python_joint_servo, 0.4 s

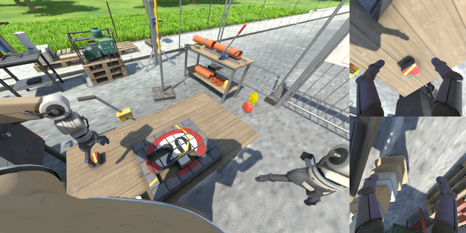R joints 107 46 -117 126 -71 0 -95, 307 -296 1007, 0 0 -100, -14 -99 0, 126, tips 0 -74 146, 0 74 147. L joints 83 88 -111 119 -65 -14 130, 216 477 922, 0 0 -100, -98 -20 0, 106, tips 0 62 146, 0 -61 146. Torso joints 616. Base. Camera 90 29 1485, 64 24 -73, 35 -94 0
right.servo_j([1.859, 0.810, -2.051, 2.204, -1.236, -0.001, -1.654])
right.gripper.move(0.126)
right.move_thumb(0.000, -0.074, 0.146)
right.move_index(0.000, 0.074, 0.147)
left.servo_j([1.453, 1.528, -1.938, 2.080, -1.134, -0.237, 2.270])
left.gripper.move(0.106)
left.move_thumb(0.000, 0.062, 0.146)
left.move_index(0.000, -0.061, 0.146)
torso.move(0.616)
base.move(0.000, 0.000, 0.000)

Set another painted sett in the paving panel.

right.servo_j([1.859, 0.809, -2.051, 2.201, -1.236, -0.001, -1.656])
left.servo_j([1.370, 1.640, -1.965, 1.850, -0.980, -0.146, 2.468])
